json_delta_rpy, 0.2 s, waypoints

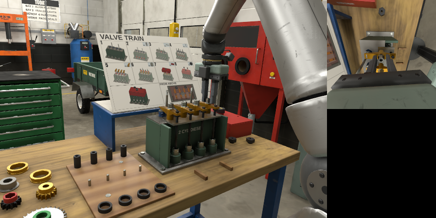R 539 -228 187, 0 -1 -100, -99 -11 0, 26. Base. Camera -55 367 366, 80 -54 -26, -55 -83 4

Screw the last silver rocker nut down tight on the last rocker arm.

{"arm": {"rotation": {"roll": 0.0, "pitch": 0.0, "yaw": 26.5}}, "base": {"forward": 0.0, "left": -0.1, "turn_left": 0.0}}
